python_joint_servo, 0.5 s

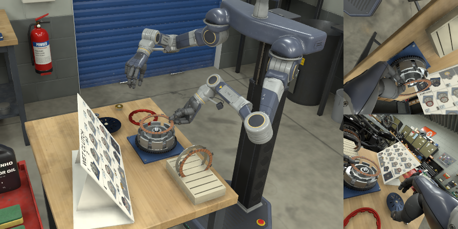R joints 70 66 -72 110 73 -59 -2, 512 -207 186, 26 17 -95, 79 52 31, 60, tips 15 10 125, 24 84 125, 6 84 126, -10 40 66, -22 39 59. L joints 26 63 -101 119 13 -85 -89, 468 18 114, 99 -15 -8, 10 12 99, 0, tips 14 -41 124, 16 -53 125, 6 -45 63, -10 -43 56, -22 -42 51. Torso joints 629. Base. Camera 1232 1084 950, -49 -69 -53, -83 55 5
right.servo_j([1.225, 1.148, -1.248, 1.919, 1.276, -1.035, -0.032])
right.gripper.move(0.060)
right.move_thumb(0.015, 0.010, 0.125)
right.move_index(0.024, 0.084, 0.125)
right.move_middle(0.006, 0.084, 0.126)
right.move_ring(-0.010, 0.040, 0.066)
right.move_little(-0.022, 0.039, 0.059)
left.servo_j([0.451, 1.099, -1.766, 2.076, 0.229, -1.486, -1.558])
left.gripper.move(0.000)
left.move_thumb(0.014, -0.041, 0.124)
left.move_index(0.016, -0.053, 0.125)
left.move_middle(0.006, -0.045, 0.063)
left.move_ring(-0.010, -0.043, 0.056)
left.move_little(-0.022, -0.042, 0.051)
torso.move(0.629)
base.move(0.000, 0.000, 0.000)

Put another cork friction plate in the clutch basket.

right.move_thumb(0.015, 0.009, 0.125)
right.move_index(0.024, 0.085, 0.125)
right.move_ring(-0.010, 0.041, 0.066)
right.move_little(-0.021, 0.039, 0.059)
left.servo_j([0.453, 1.095, -1.772, 2.073, 0.226, -1.479, -1.558])
left.move_thumb(0.018, -0.060, 0.116)
left.move_index(0.020, -0.034, 0.116)
left.move_little(-0.021, -0.041, 0.052)
